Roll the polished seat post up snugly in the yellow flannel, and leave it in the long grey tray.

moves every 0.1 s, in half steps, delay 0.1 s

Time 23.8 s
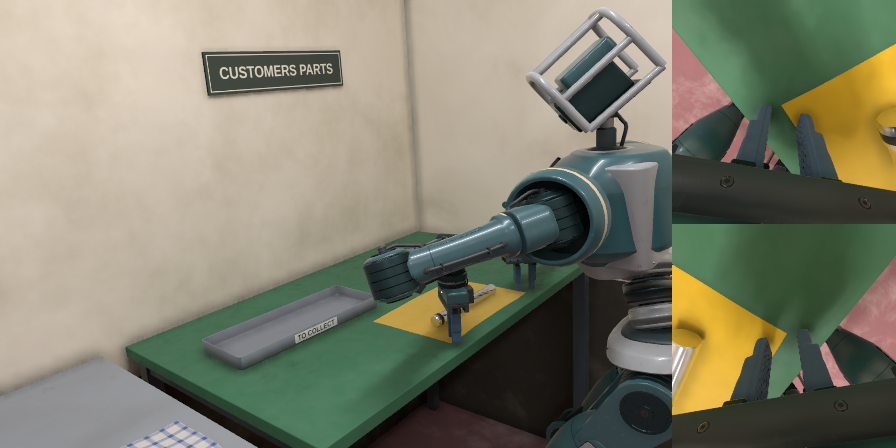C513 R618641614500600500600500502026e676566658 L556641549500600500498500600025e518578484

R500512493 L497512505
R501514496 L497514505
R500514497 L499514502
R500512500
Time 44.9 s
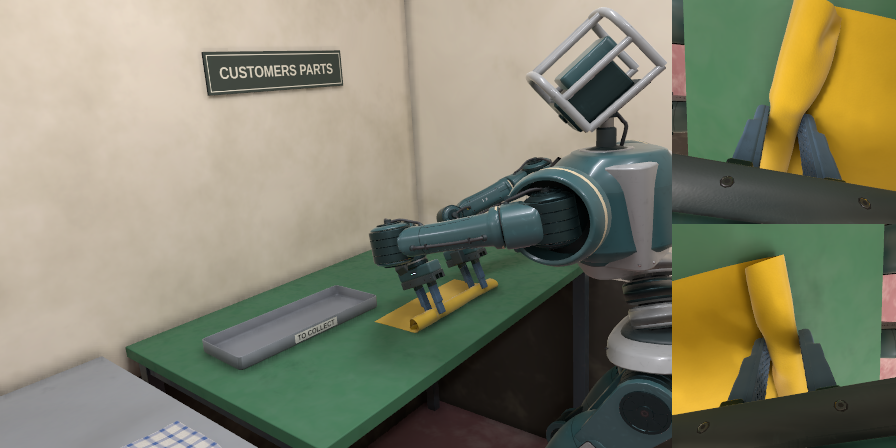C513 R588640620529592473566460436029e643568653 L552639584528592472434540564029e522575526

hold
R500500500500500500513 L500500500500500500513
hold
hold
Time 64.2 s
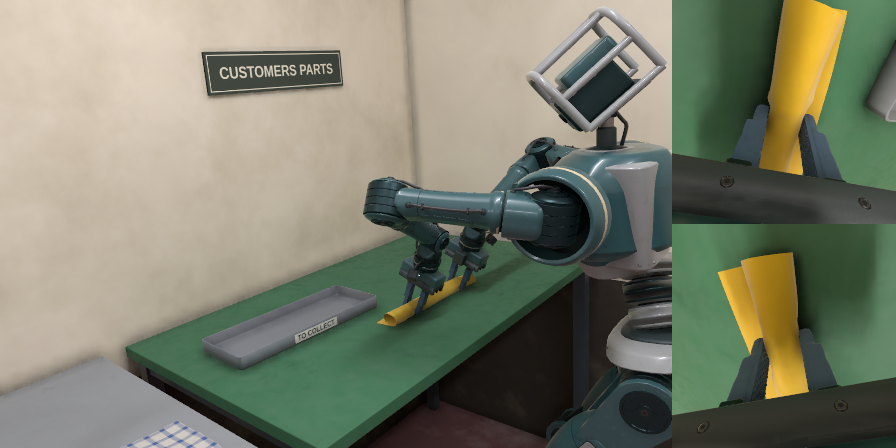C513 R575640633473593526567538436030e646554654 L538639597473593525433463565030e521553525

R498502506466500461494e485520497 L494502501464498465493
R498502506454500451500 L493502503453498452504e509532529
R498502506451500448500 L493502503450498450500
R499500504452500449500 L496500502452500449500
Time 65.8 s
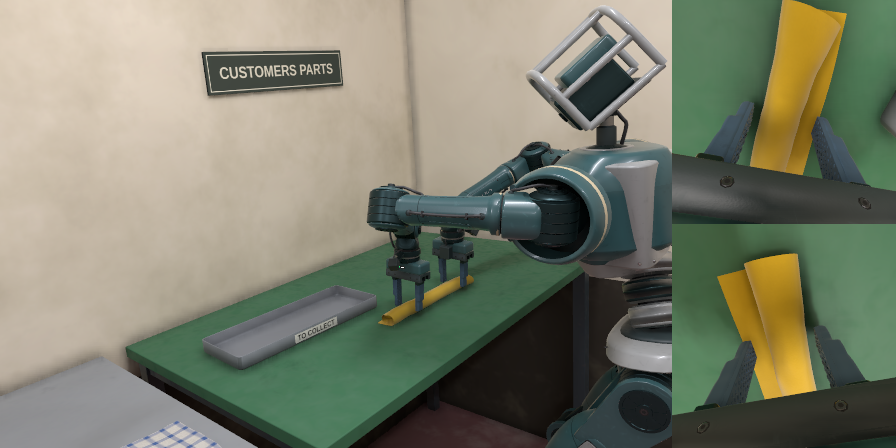C513 R573640635488598514571519432056e643553653 L536639599486598512429482568055e522554527

R497502498525498530468 L500502503529500528470
R496504502516500516500 L498504503514500515500
hold
L500502500502500501500
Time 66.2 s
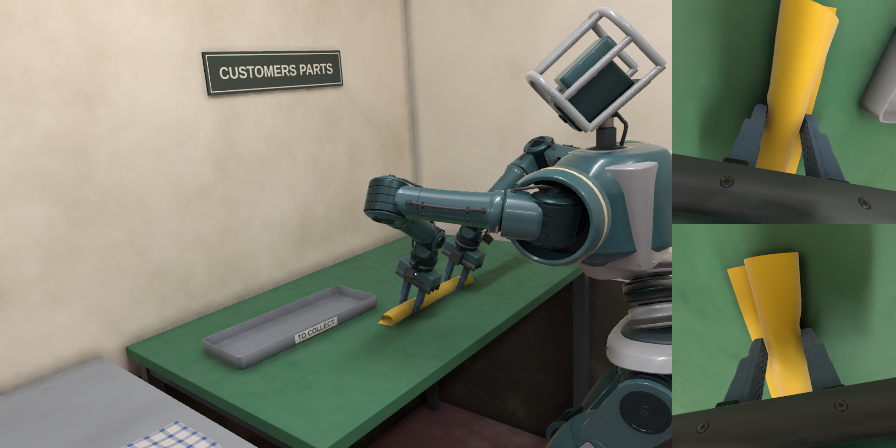C513 R573640635473593526567538436030e645553653 L536639599473593525433463565030e522552526

R499502502498500499500 L499500502500500500500
R498502503484500484500e499514502 L496502502484500484500e499516502
R498502506464500460493e485524497 L495502504462498464493e502532514
R498504506454500451504 L493502503453498452504
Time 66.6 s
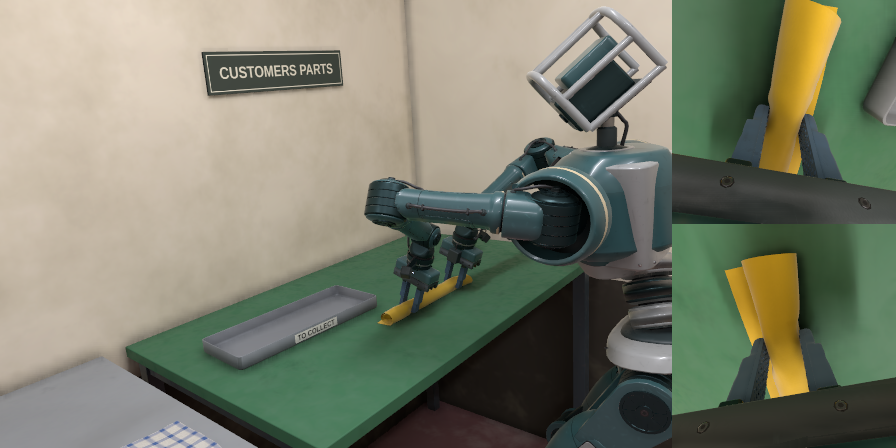C513 R572640636487598514571519432030e644555653 L536639599486598512429481568030e522555527

R497502505454500451500 L494502501453498452500
R499502504456500455500 L497500500456498455500
R500502503462500461500 L499498502462500461500
R502500501470500467500 L498498503469500468500
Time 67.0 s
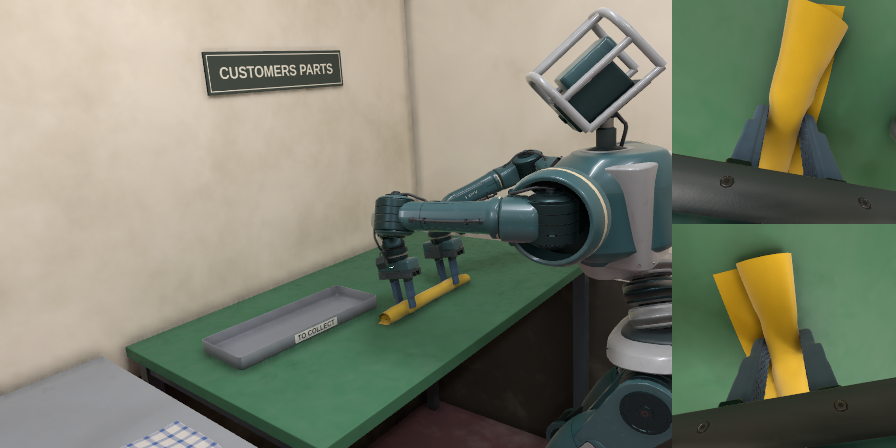C513 R571640637520596481569472433030e632563648 L535639600520596480431529567030e528565539

R500500500482500480500 L499498502483500483500
hold
L500498500500498500500
hold
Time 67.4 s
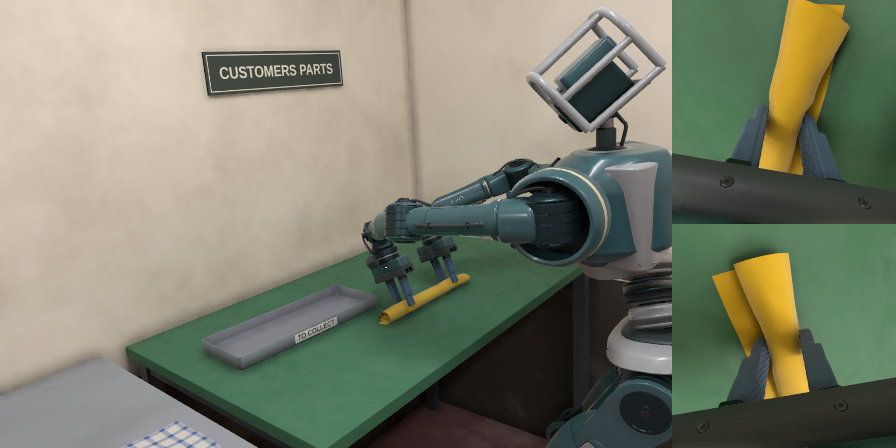C513 R571640637528592473566461436030e627566645 L535639600528592472434539564030e532568544

hold
hold
R501502498500500500513 L500500500500500500513
hold
hold
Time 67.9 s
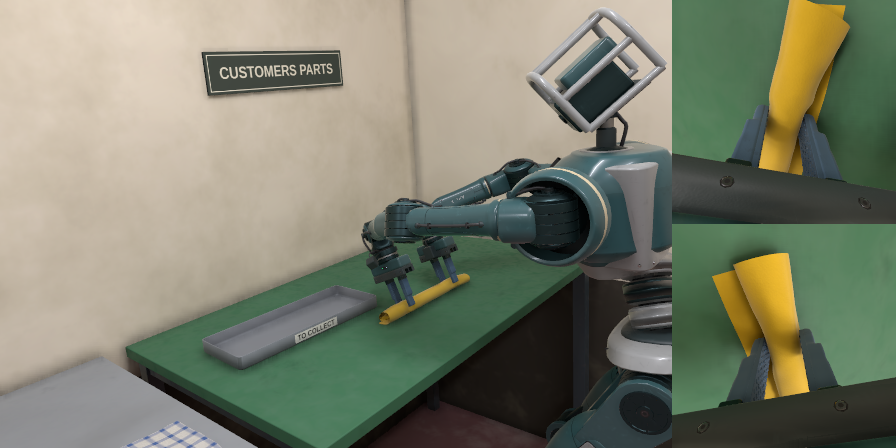C513 R571640637528592473566461436032e627566645 L535639600528592472434539564032e532569544

hold
R500498503502500501504 L500500500500500503504
R500498503514500515500 L497498500513500516500e480470473
R499496502528500530500 L497496500528500530500
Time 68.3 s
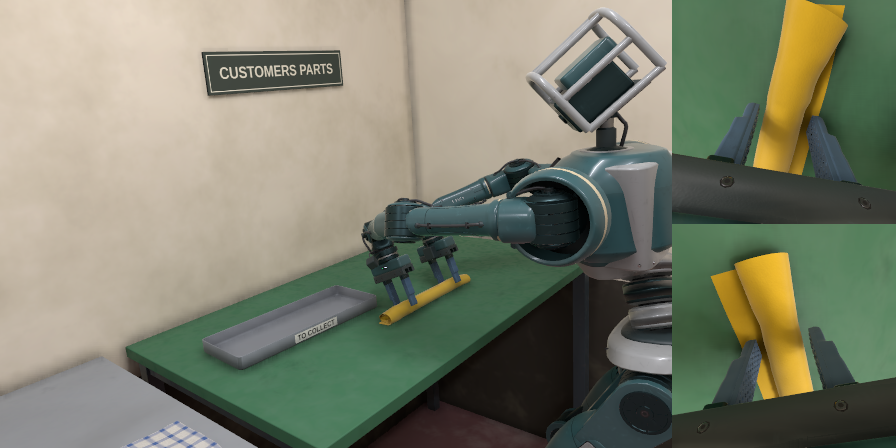C513 R571640637528592474566462436047e627566645 L535639600527592472434539564047e531568544

R500492500537500538510 L498494499537500538510
R499496502545500544500 L498500499544500545500
R499502502550500550500e547450516 L499502502549502552500e478444451
R500502497544498548494 L503502502545502547494
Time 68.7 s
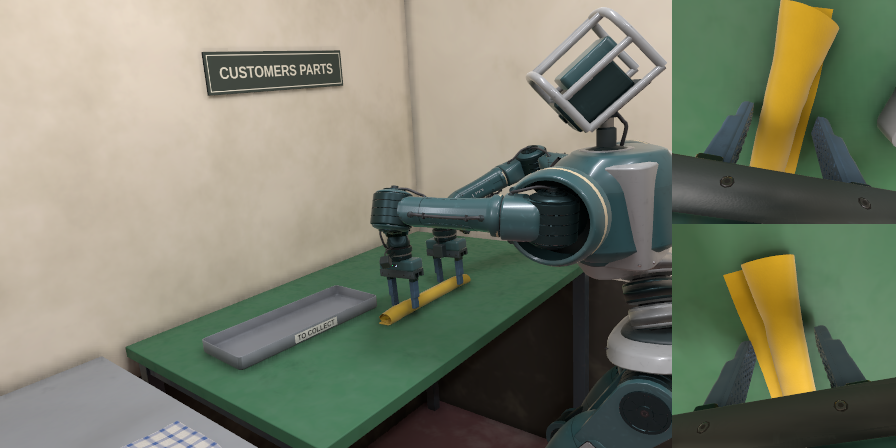C513 R571639637501600501572500430057e639557651 L534639600499600499428500569057e523558531

R498504496530498533500 L503504502534502531500e498472486
R494506501518500520473e504492501 L499506504519502518472
R496502502 L496502502509500509500
R500500500502500501500 L500500500
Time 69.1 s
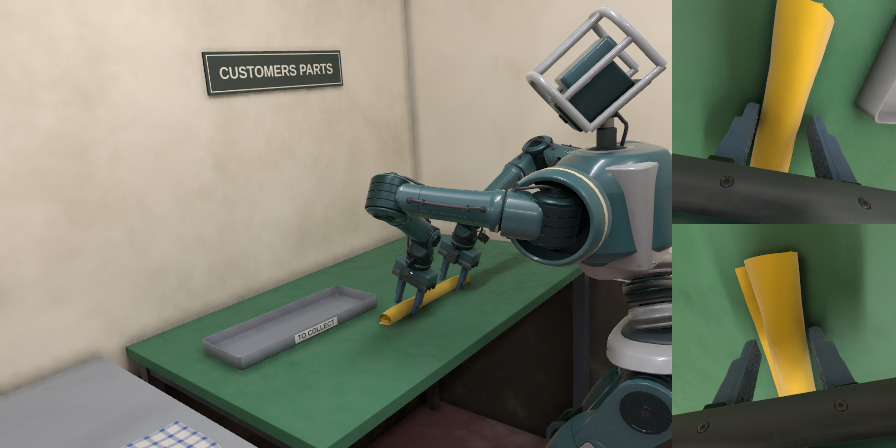C513 R571640637473593526567537436038e644552653 L535639601473593525434463565038e522551527

R500500500
hold
hold
R499502502491500489494e500514503 L497502500490500490494e497514498
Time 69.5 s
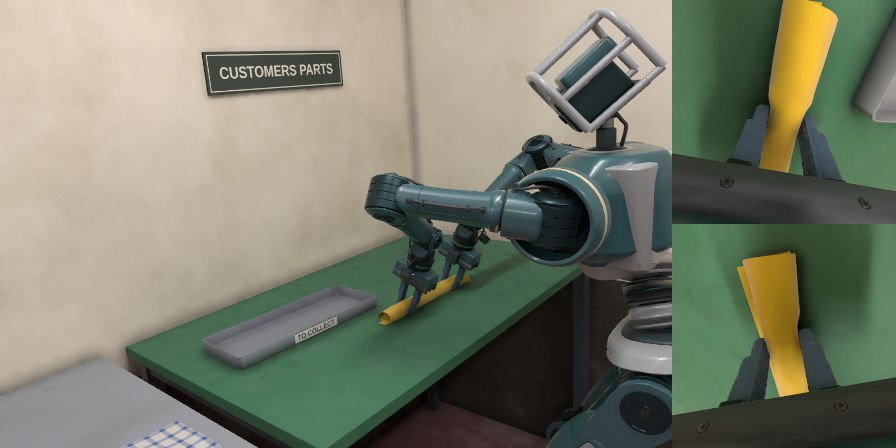C513 R571640637473593526567537436030e643552653 L535639601473593526433463565030e522551527

R498502506471500468500e492526501 L494502501467498470500e500532507
R498502506456500455500 L493502503455498453500
R499502504455500453500 L496502502453500452500
R499500504456500455500 L496498502456500455500
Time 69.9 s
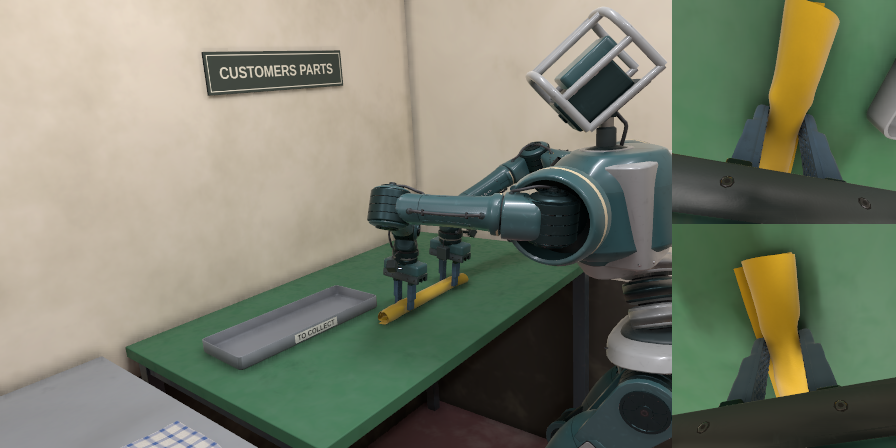C513 R570640638502600499572498430030e638558651 L534639602502600497428503570030e524559533

R499500502459500457500 L499498502460498460500
R499500502466500464500 L499498502467498467500
R500500500477498477514 L499498502477500477513
R500500500
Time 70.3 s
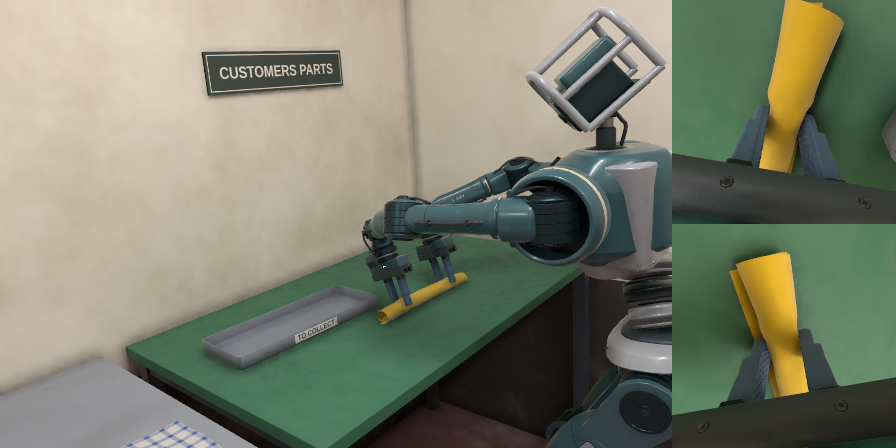C513 R570640638528592473567461436030e625566644 L533639602528592473434539564030e533569546

hold
hold
R499498502509502509504 L497500500509500509505
R499496502522502521500 L497498500521500522500
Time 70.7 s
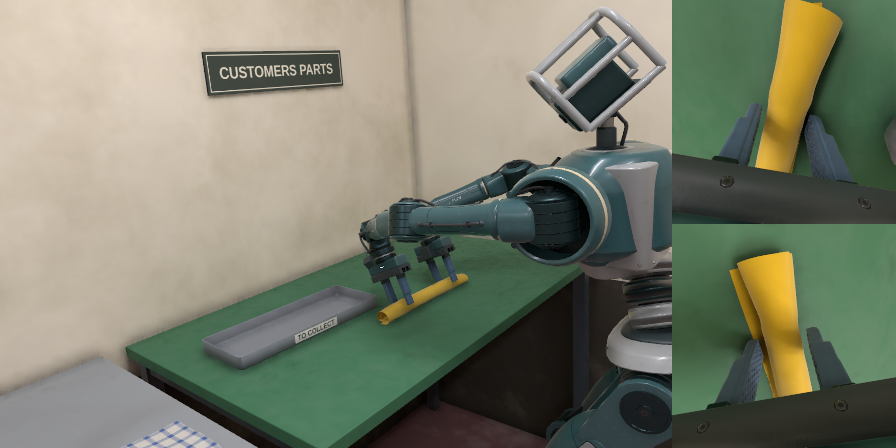C513 R570640638526593475567464435048e627565644 L533639602526593474433536565048e532568545

R499492502531500532510 L498494499530500533509
R499496502540500540500 L500496500537500541500e462444439
R500502503544500545495 L499502502544500545495
R498504499536498540500 L502504501540502538500
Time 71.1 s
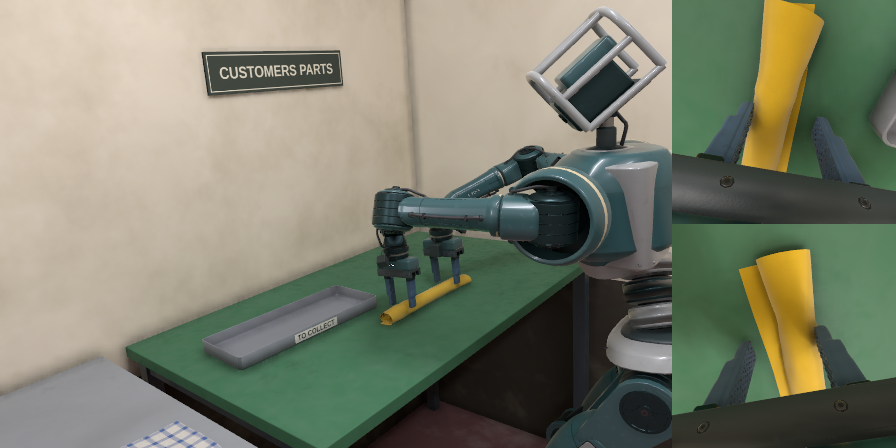C513 R570639639497600504572505430052e639556651 L533639602496600502428496569054e524557532

R497506498525498527472 L502506501527502524470e492478480
R497506500512500514500 L499506504514500512500
R499502502504500505500 L499502502505500503500
hold
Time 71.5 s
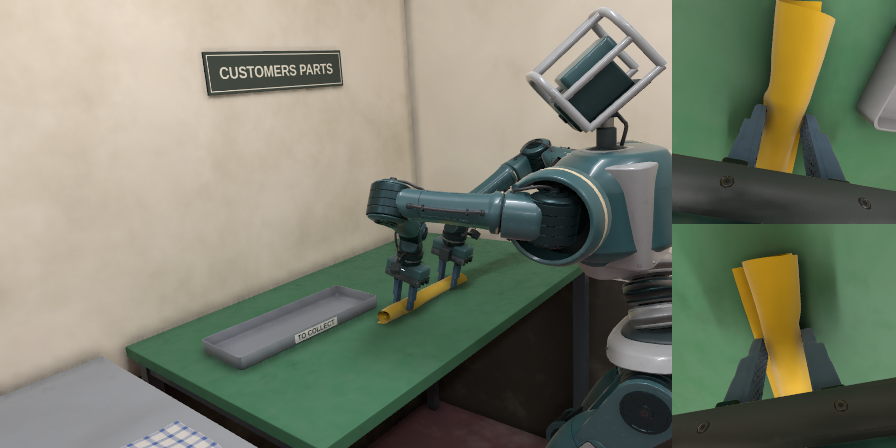C513 R569640639484597516570522433030e642554652 L533639603484598515430478568030e523554529

hold
R500502503489500488500 L497502500488500489500
R499502504473502469493 L496502502471498472493
R498502506464500460504 L494502501460498462504
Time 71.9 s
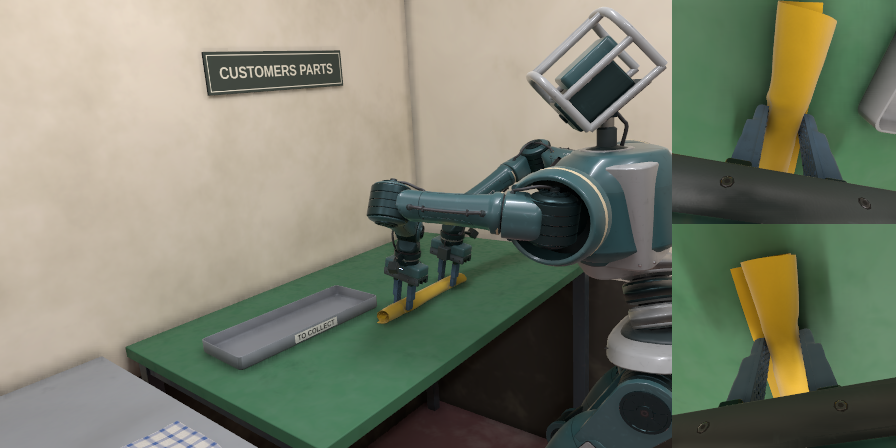C513 R569640639494600506572508431030e639556651 L533639603494600505428492569030e524556531

R499502504461500458500 L494500501460500460500
R500502503462500461500 L496500502463500462500
R500502503467500467500 L497500500469498468500
R502502501477500474500 L500500500476498476500
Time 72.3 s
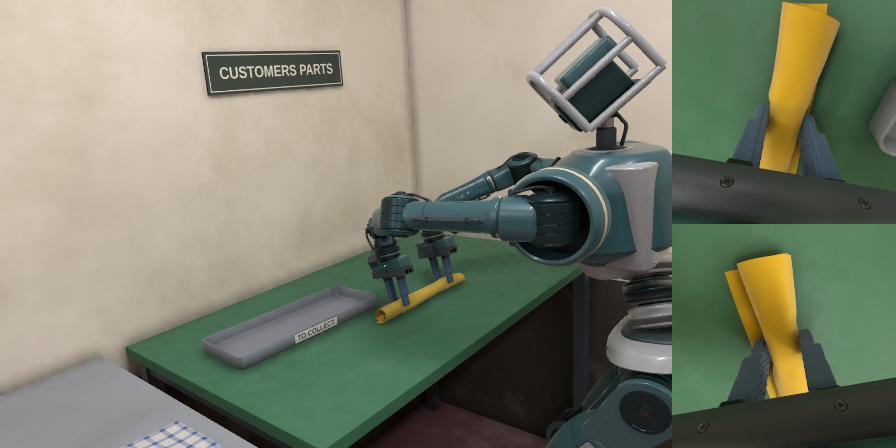C513 R568640640522595478568469434029e627564645 L532639603522595478432531566029e531566544

R503500500487500484500 L500500500485500487500
hold
R501502498
hold
